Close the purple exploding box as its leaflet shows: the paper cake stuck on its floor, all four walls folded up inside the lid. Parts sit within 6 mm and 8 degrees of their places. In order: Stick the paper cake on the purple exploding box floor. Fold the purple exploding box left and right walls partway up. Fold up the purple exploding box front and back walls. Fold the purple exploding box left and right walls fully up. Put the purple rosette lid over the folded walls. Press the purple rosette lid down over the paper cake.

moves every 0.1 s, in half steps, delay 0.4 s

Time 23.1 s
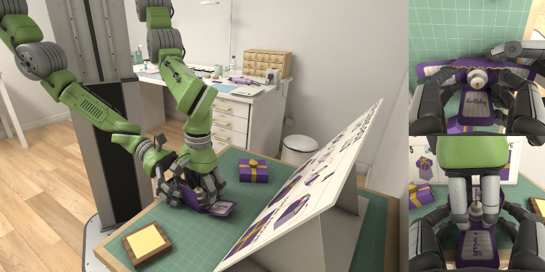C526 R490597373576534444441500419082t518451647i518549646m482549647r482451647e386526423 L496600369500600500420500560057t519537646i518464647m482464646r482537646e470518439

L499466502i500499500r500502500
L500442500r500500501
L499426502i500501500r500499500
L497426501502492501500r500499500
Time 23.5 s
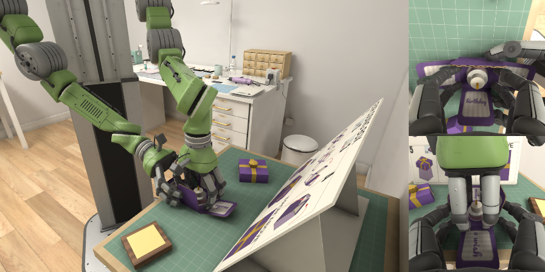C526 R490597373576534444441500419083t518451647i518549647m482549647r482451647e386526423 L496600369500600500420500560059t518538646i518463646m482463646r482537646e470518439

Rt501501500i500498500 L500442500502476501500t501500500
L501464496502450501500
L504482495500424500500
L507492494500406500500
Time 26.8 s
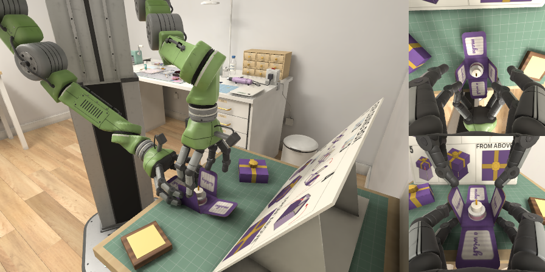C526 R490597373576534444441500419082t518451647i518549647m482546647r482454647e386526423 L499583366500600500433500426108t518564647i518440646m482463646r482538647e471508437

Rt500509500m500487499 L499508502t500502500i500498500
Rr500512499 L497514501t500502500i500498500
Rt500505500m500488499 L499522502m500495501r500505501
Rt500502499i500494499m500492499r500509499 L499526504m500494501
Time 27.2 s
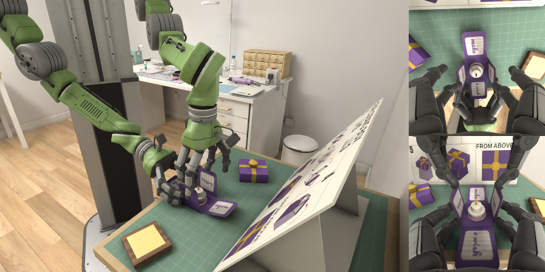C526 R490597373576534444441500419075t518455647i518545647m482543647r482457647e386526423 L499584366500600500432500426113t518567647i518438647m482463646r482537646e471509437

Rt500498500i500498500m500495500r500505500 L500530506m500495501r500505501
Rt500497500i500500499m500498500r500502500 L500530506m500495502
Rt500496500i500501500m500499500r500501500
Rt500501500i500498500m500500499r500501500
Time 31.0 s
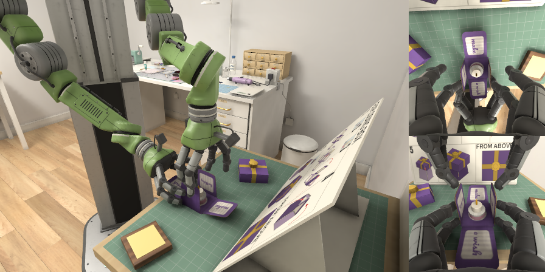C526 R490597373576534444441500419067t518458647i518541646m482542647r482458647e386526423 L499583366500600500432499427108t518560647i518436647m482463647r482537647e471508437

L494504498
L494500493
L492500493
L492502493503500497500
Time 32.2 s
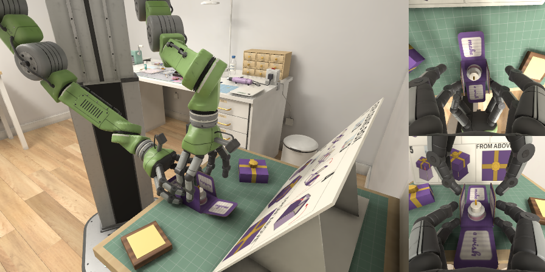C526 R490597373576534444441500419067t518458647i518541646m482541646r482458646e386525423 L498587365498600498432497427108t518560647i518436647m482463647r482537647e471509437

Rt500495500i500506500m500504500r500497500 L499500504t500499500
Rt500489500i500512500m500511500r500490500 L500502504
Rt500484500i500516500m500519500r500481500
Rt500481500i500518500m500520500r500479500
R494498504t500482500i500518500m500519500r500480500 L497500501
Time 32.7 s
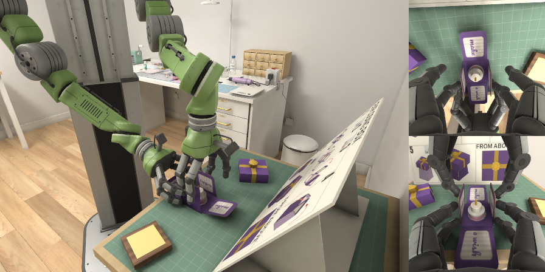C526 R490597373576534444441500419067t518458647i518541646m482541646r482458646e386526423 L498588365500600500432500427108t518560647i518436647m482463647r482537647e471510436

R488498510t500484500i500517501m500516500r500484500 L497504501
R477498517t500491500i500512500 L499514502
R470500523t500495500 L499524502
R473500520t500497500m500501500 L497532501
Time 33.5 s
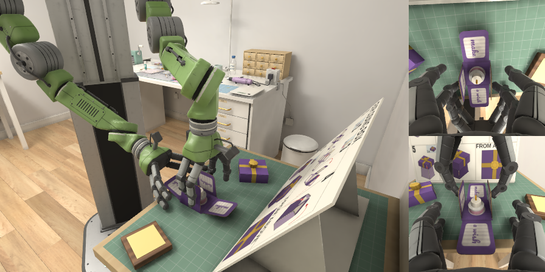C526 R486597376576534444441500419126t518426647i518574647m482574647r482426647e382526425 L499592366500600500432500427107t518559647i518436647m482462647r482538647e472510436

Lm500503499
L497492501r500497501
L497484501m500503500r500496501
L497470501m500503501r500497501
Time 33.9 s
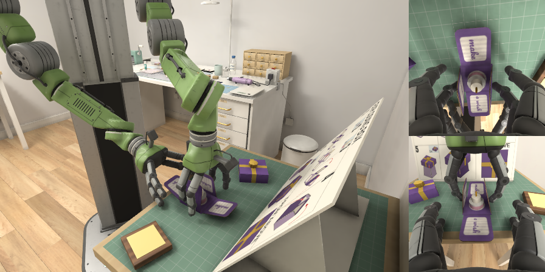C526 R483597378576534444441500419126t518426647i518574647m482574647r482426647e379525426 L499598366500600500432500427107t518559647i518436647m482461647r482539646e472512434

L499458502
L500448500
L499442502500502500500
R500498500 L497442501500508500500
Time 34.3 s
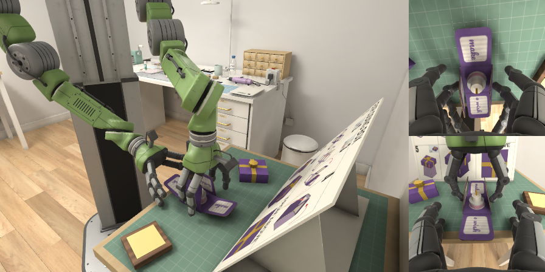C526 R483597378576534444441500419126t518426647i518574647m482574647r482426647e379526426 L499597366500600500432500427107t518559647i518436647m482462646r482539647e472512435

R503498499 L496448499500518500500
R503500497 L493464497502544501500
R504500495 L489478494502570501500
R503500497 L487490495500588500500
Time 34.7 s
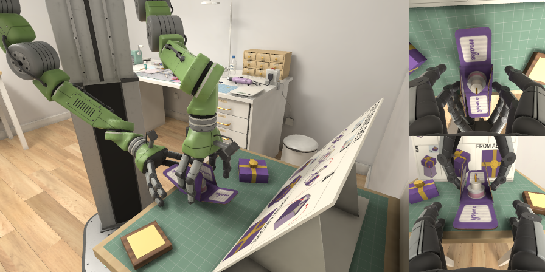C526 R483597378576534444441500419126t518426647i518574647m482574647r482426647e379526426 L499587366500600500431500427107t518559647i518436647m482463647r482538647e471509437

L486496497500598500500
L485498501500600500500e496516500
Re497502501 L484498503500600500500e495518502
R503498499 L485500505500596500500
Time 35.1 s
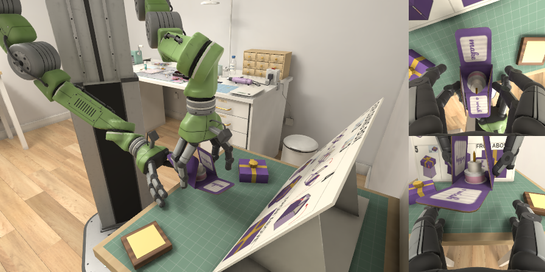C526 R484597377576534444441500419126t518426647i518574647m482574647r482426647e380526426 L498579365500600500413500451107t518559647i518436647m482463647r482538647e471507437

R508498495 L487504506500588500500
R518498487 L490516505500564500500
R521500484 L494528504500540500500
R520498486 L497530503500520500500
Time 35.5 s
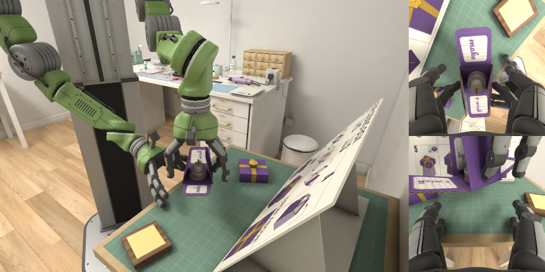C526 R485597377576534444441500419126t518426647i518574647m482574647r482426647e380526426 L495579365500600500402500521107t518559647i518436647m482463647r482538647e470510438

R512498490 L499526502
L499516502
R500498500 L499506502
hold
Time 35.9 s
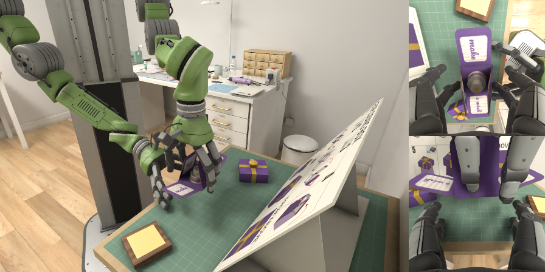C526 R488597374576534444441500419126t518426647i518574647m482574647r482426647e384526424 L493582366500600500424500565107t518559647i518436647m482463647r482538647e469512439

hold
hold
L497500501
Rt500502500i500497500m500497500r500503500 L497502501t500501500m500499499r500499499
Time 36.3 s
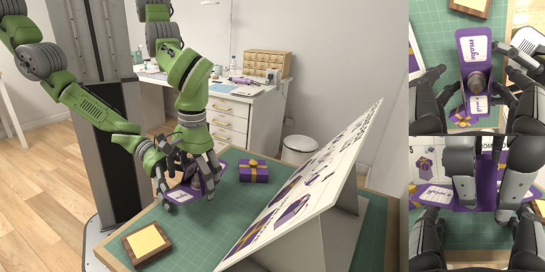C526 R490597373576534444441500419126t518426647i518574647m482574647r482426647e386526424 L493586366500600500426500567107t518559647i518436647m482463647r482538647e469514438

Rt500505500i500495500m500495500r500505500 L497514501
R497498503 L497526501m500498499r500500499
Rt500504499i500496499m500496499r500503499 L497528501r500499499
Rt500503500i500496500m500496500r500503500 L498524499m500501500r500498500
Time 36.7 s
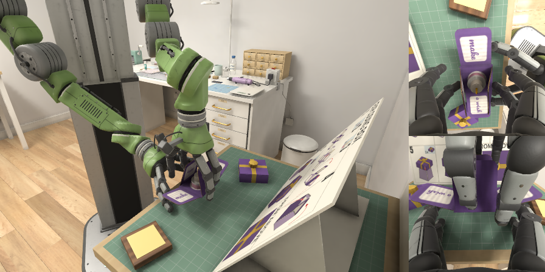C526 R490597373576534444441500419126t518426647i518574647m482574647r482426647e386526424 L493586366500600500426500567107t518559647i518436647m482463647r482538647e469514438

Rt500503500i500496500m500496500r500504500 L499520502m500504500r500497500
Rt500503500i500495500m500495500r500504500 L499516502
Rt500503500i500495500r500504500 L499512502
Rt500497500i500495500m500496500r500504500 L497510501
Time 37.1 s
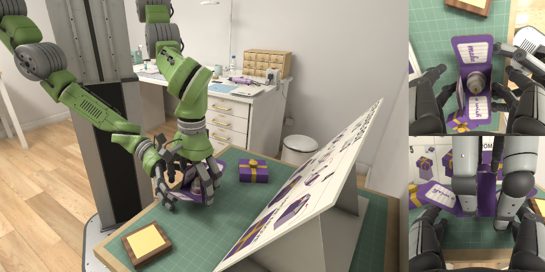C526 R490597373576534444441500419121t518432647i518569647m482568647r482431647e385526424 L493591366500600500426500567108t518560647i518436647m482460646r482539646e469515438

Ri500495500m500496500r500504500 L497508501
Ri500501500m500495500r500504500 L499506502
Rr500504500 L499506502
Rm500495500r500504500 L497506501
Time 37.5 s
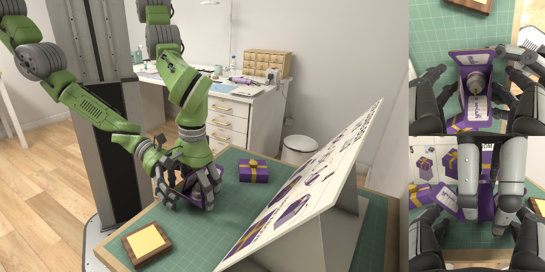C526 R490597373576534444441500419112t518435647i518563647m482563647r482436647e385526424 L493595365500600500426500567108t518560647i518436647m482461646r482538646e469516437

Rm500495500r500504500 L497506501
Rm500495500r500504500
Rm500495500r500504500 L499502502
Rm500495500r500504500 L499504502
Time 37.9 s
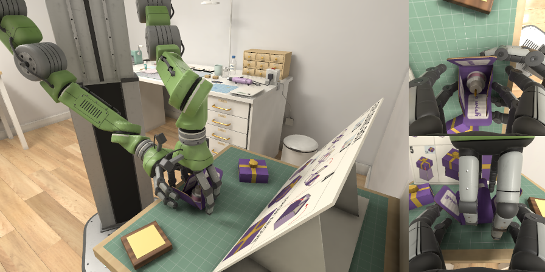C526 R490597373576534444441500419115t518431647i518562647m482558647r482441647e385526424 L493596366500600500426500567108t518560647i518436647m482462646r482538646e469516437

Rm500495500r500504500
Rm500495500r500504500 L498502499
Rm500495500r500504500 L498502499
Rm500495500r500504500 L497502501
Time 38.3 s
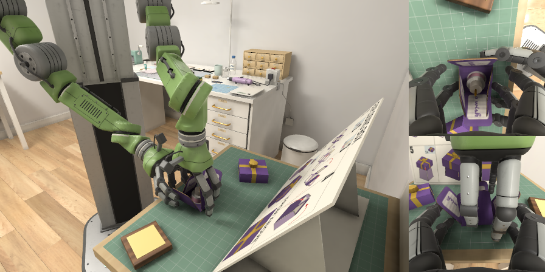C526 R490597373576534444441500419116t518431647i518563647m482552647r482445647e385526424 L493597366500600500426500567108t518560647i518436647m482462646r482538646e469516437

Rm500499500r500504500 L499502504
R497498503m500501500r500505500 L499502502
Rt500508500i500497501m500497500r500503500 L499502502
Rt500512501i500491502m500490500r500508500
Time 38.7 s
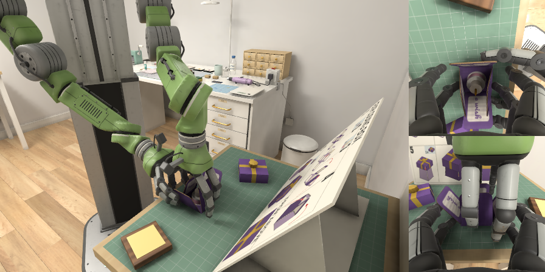C526 R490597373576534444441500419116t518431647i518563647m482547647r482450647e385526424 L493598365500600500426500567108t518560647i518436647m482462646r482538646e470516436

Rt500515501i500485502m500484499r500513499
Rt500511501i500486501m500485499r500514499 L497502501
Rt500510500i500486500m500484498r500515499
Rt500508499i500490499m500485498r500514498 L499500502
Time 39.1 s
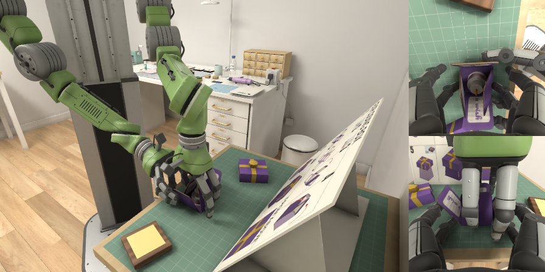C526 R490597373576534444441500419114t518433647i518563647m482547647r482452647e385526424 L493599365500600500426500567108t518560647i518436647m482462646r482537646e470516436

hold
hold
Rr500513499
hold
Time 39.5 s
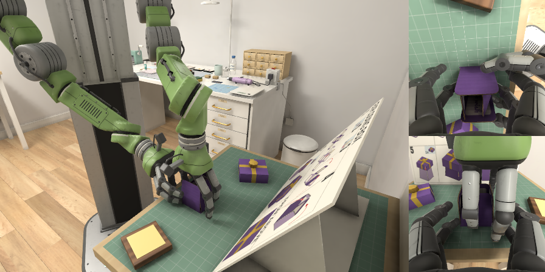C526 R490597373576534444441500419083t518449648i518547648m482539647r482459646e385526424 L493599365500600500426500567108t518560647i518436647m482462646r482537646e470516436

hold
hold
Rm500486498
hold
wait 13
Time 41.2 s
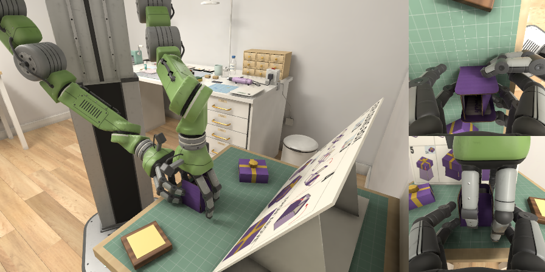C526 R490597373576534444441500419071t518454647i518541648m482539647r482459647e385526424 L493599365500600500426500567108t518560647i518436647m482462646r482537646e470516436

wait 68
Rt500510499i500495499m500491499r500508499
hold
Rt500509500i500495500
Rt500505500i500497500
Rt501506500
Rt501507500i500496500m500494500r500506500
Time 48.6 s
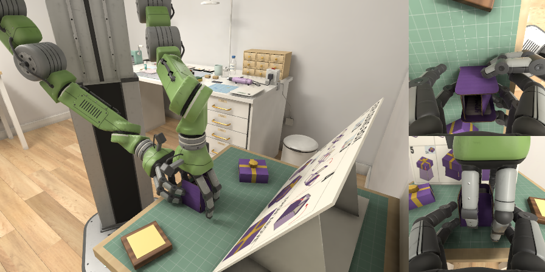C526 R490597373576534444441500419064t518459647i518539647m482539647r482458646e385526424 L493599365500600500426500567108t518560647i518436647m482462646r482537646e470516436

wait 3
L497498501m500500501r500500501
L497492501m500501500r500500501
L499472502t500501500i500499500m500499500r500501500
L501450503500502500500t500502500i500498500m500499499r500501499
Rt499503499i500497500m500494500 L508426507500506500500t500503500i500496500m500496500r500504499
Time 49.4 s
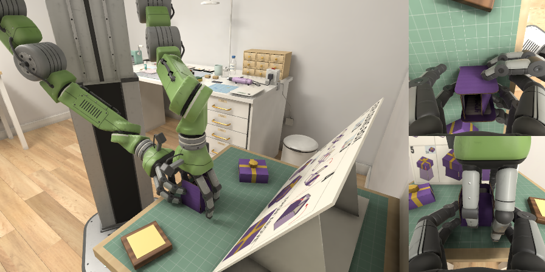C526 R490597373576534444441500419057t519464647i518537647m482540647r482459647e385526424 L493599365500600500426500567108t518560647i518436647m482462646r482537646e470516436

Rt499504498i500496499 L519418518500512500500t500505500i500492500m500485500r500515500
Rt498505498 L541434539500520500500t500507499i500492500m500476500r500524500
Rt499506498i500495499 L564460558500528500500t500503500
Rt500508499i500494500 L576480569502536501500t500499500r500512500
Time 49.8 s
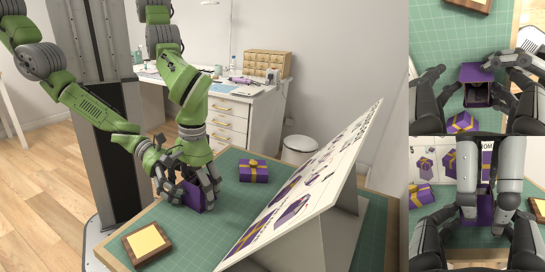C526 R490597373576534444441500419057t519464647i518537647m482540647r482459647e385526424 L493592366500600500427500568111t518561647i518435647m482461646r482539646e469515438

Rt501508499i500494499 L580488571503544499500t500497500i500501500m500496500
L579498568501556498500t500497500i500503500
L580508565501568498500i500504500
L585518558501574498500i500504500
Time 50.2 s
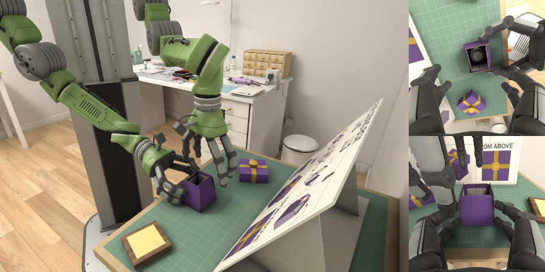C526 R489597373576534444441500419057t517464646i518537647m482541647r482460647e385526424 L503580375500600499439501579126t518567646i518426646m482439647r482561647e470513444

L585522547501570498500i500504500
L570524535501548498500i500504500
L547520522501526498500i500504500
L524512511i500504500
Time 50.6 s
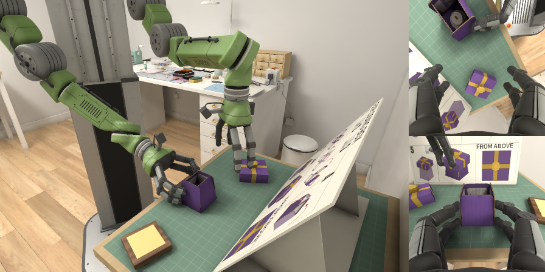C526 R490597373576534444441500419057t518465646i518538647m482541647r482460647e385526424 L521580389500600499478501598118t518564646i518429647m482437647r482563647e472515449

L507504505501504498500
hold
hold
hold
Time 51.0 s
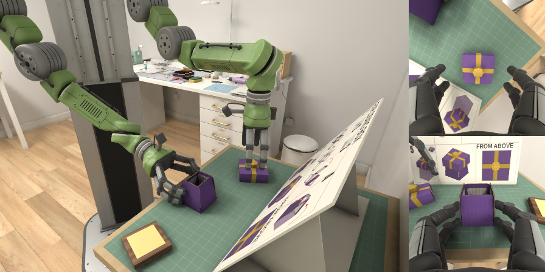C526 R490597373576534444441500419057t518465646i518538647m482541647r482460647e385526424 L534585395499600500509501600113t518563646i518435647m482437647r482563647e478517448

L500518500t500495500i500505500m500505500r500495500
L501540503t500489500i500511500m500511500r500489500
L501554503t500489500i500511500m500512500r500489500
L499556502501500498500t500492500i500511500m500512500r500489500
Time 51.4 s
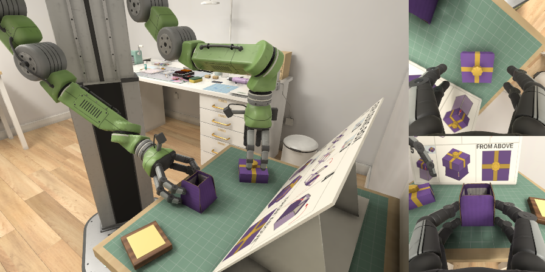C526 R490597373576534444441500419057t518465646i518538647m482541647r482460647e385526424 L535586396500600500510500600111t518563646i518437647m482437647r482563647e478517448

L497544501t500495500i500511500m500511500r500489500
L497526501t500496500i500505500m500505500r500495500
L497512501t500495500i500505500m500505500r500495500
Lt500499500i500501500m500501500r500499500
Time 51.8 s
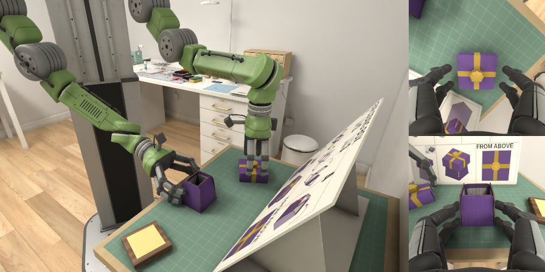C526 R490597373576534444441500419057t518465646i518538647m482541647r482460647e385526424 L535595396500600500510500600090t518553646i518447647m482447647r482553647e479519448

Lt500502501i500507500m500507500r500493500
Lt500498500i500512499m500512499r500488499
Lt500495500i500515499m500515499r500484499
Lm500514499
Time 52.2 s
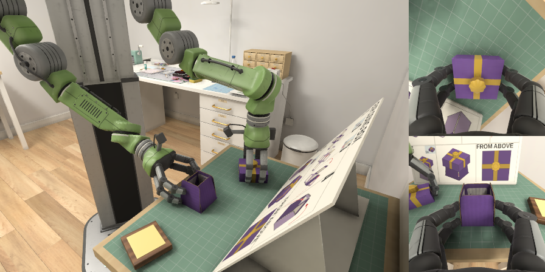C526 R490597373576534444441500419057t518465646i518538647m482541647r482460647e385526424 L535600396500600501510499600078t518548647i518454647m482454647r482547647e480520447

Li500512499
Li500511499
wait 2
L496472499500496500500
L489446494500486500500e492496505
L465438478500462500500
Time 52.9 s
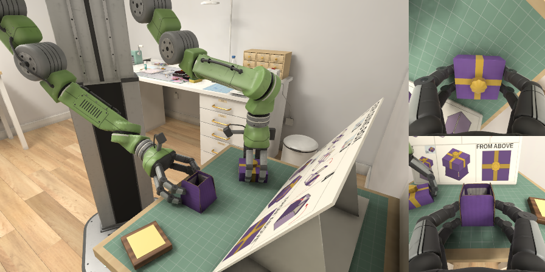C526 R490597373576534444441500419057t518465646i518538647m482541647r482460647e385526424 L535600396501600500510500600075t518548647i518458647m482457646r482547647e480520447

L438442461500438500500
L423446449500424500500
L420452446500418500500
L417460443500418500500
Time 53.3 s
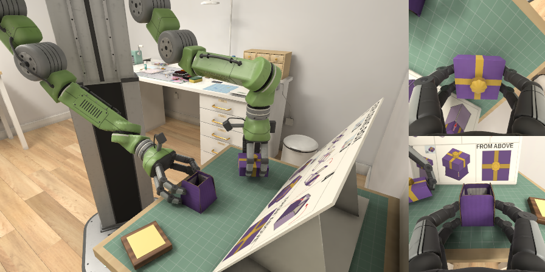C526 R490597373576534444441500419057t518465646i518538647m482541647r482460647e385526424 L534593395501600500502500600075t518548647i518458647m482457646r482547647e479519448

L416466440499424502500
L414478440499444502500
L415488442500464500500
L430496454500478500500
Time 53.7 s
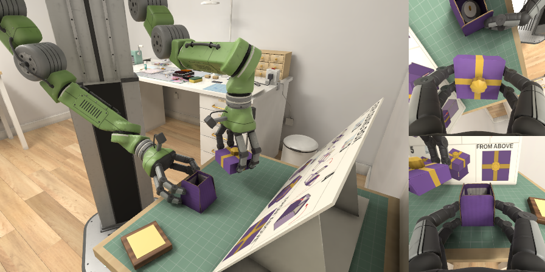C526 R490597373576534444441500419057t518465646i518538647m482541647r482460647e385526424 L518582384501600501449500586075t518548647i518458647m482457646r482547647e474516447

L448500468499486502500
L472500483499492502500
hold
hold
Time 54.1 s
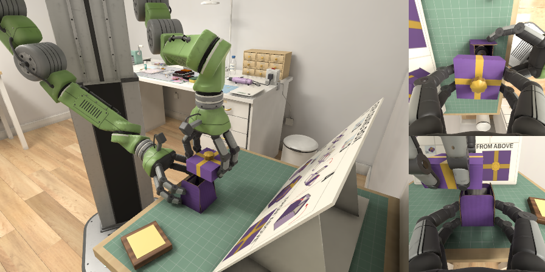C526 R490597373576534444441500419057t518465646i518538647m482541647r482460647e385526424 L501578371502600501421500562075t518548647i518458647m482457646r482547647e470512442

hold
hold
L499510502
L499520504
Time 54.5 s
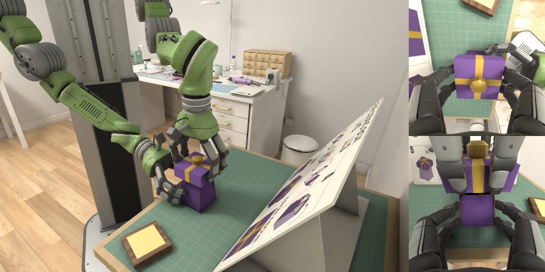C526 R490597373576534444441500419057t518465646i518538647m482541647r482460647e385526424 L496579368501600501418500558075t518548647i518458647m482457646r482547647e469511440

L499526504502502501500
L497526501
L498520499
L499512502
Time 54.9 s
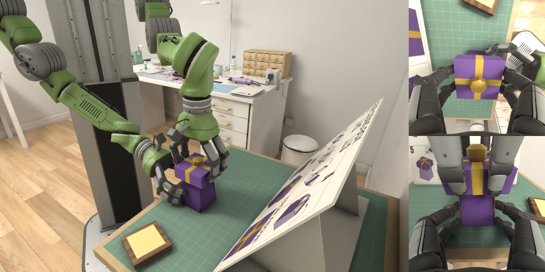C526 R489597373576534444441500419057t518465646i518538647m482541647r482460647e385526424 L496580368501600501418500558075t518548647i518458647m482457646r482547647e469511440

L499504502
Lm500512499
Rt500501501
Rt500502501m500494500
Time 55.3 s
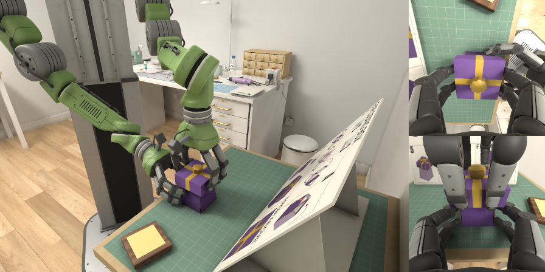C526 R490597373576534444441500419057t518465646i518538647m482541647r482460647e385526424 L496585368500600502419499558075t518548647i518458647m482457646r482547647e470513439

Ri500495499m500496500r500503500
Rt500502500i500499500m500499500r500501500
Rt500500499i500501500m500501500r500499500 L499502502
Rt500499499i500502500m500502500
Rt500499499i500502500m500502500r500498500
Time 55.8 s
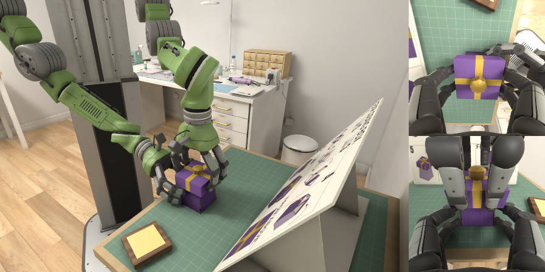C526 R489597373576534444441500419058t518464647i518537647m482541647r482460647e385526424 L496586368500600502419499558075t518548647i518458647m482457646r482547647e470513439

Rt500498500i500503500m500503500r500498500 L497502501
Rt500493500i500506500m500506500r500494500
R494498504t500486500i500511500m500511500r500489500 L497502501
R488498508t500479499i500515500m500515499r500485500 L499502502
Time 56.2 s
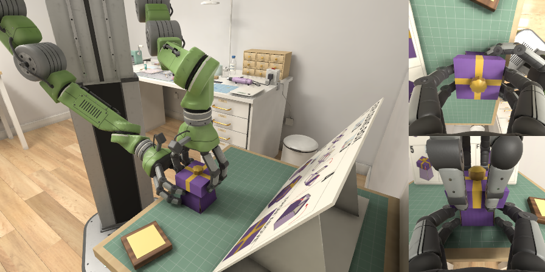C526 R489597373576534444441500419060t518463647i518539647m482543647r482458647e385526424 L496586368500600502419499558075t518548647i518458647m482457646r482547647e470513439

R479498516t500484499i500513499m500512499r500488499 L499506502
R470496523t500493500m500506499r500494500 L497508501
R452496535m500501500r500498500 L497510501
R441496544t500502501m500499500 L497508501
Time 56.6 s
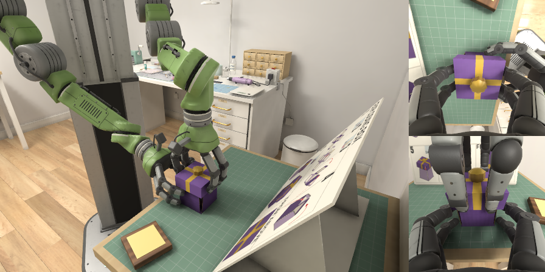C526 R489597373576534444441500419074t518455647i518545647m482548648r482453647e385526424 L496587368500600502419499558075t518548647i518458647m482457646r482547647e470513439

R441494544i500501500 L497506501
R452492537
R471494521 L499500502
hold
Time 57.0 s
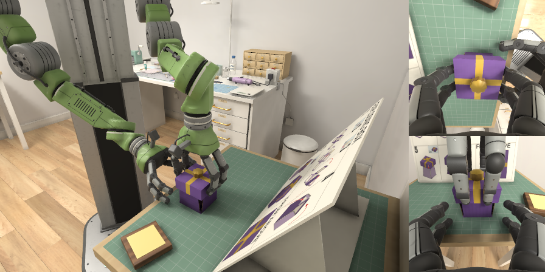C526 R483597378576534444441500419101t518441646i518557646m482559647r482442647e378526426 L496588368500600502419499558075t518548647i518458647m482457646r482547647e470513439

R499498502
hold
hold
hold
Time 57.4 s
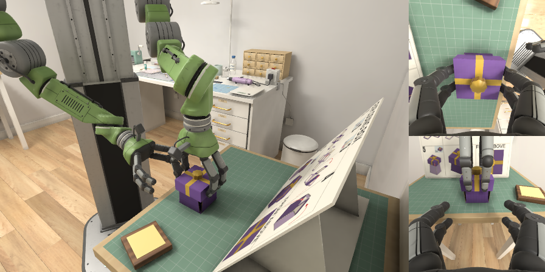C526 R473596385576534444441500419100t518442647i518558646m482558647r482442647e367524428 L496589368500600502419499558075t518548647i518458647m482457646r482547647e470514439

R499500502
R501500503
hold
hold
hold
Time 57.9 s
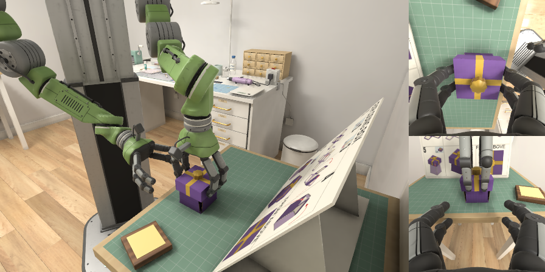C526 R473596385576534444441500419100t518442647i518558646m482558647r482442647e367524428 L496589368500600502419499558075t518548647i518458647m482457646r482547647e470514439

R488496508 Lt500497500i500506500m500506500r500492500
R479494516 Lt500499500i500500501m500501500r500500501
R476492519 Lt500501500i500499500m500499500r500501500
R477490517 L499496502t500502500i500498500m500498500r500501500
R482490514 Lt500503500i500498500m500498500r500502500
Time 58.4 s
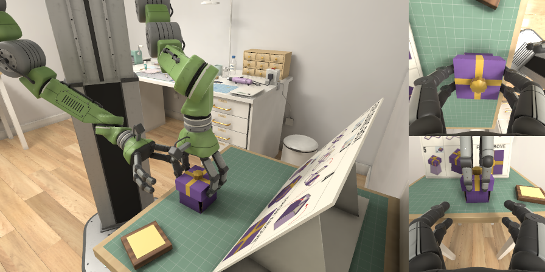C526 R473596385576534444441500419100t518442647i518558646m482558647r482442647e368524428 L496589368500600502419499558075t518548647i518458647m482457646r482547647e470514439

R487492512 L499492502t500503500i500497500m500497500r500502500
L499478502t500508500i500489500m500489500r500508500
L499460502t500513500i500484500m500485500r500513500
L498438499t500510500m500486500r500511500
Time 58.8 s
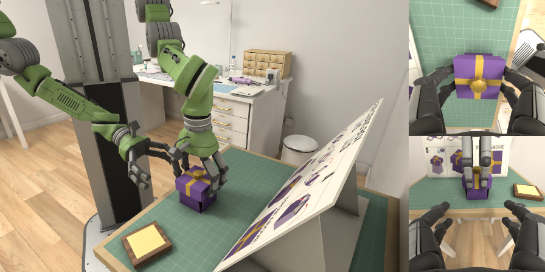C526 R469594389576534444441500419100t518442647i518558646m482558647r482442647e363523429 L496589368500600502419499558078t518550647i518456647m482455647r482549647e470514439

L497424501t500505500
L499420502
L499428502t500499500
L500446500
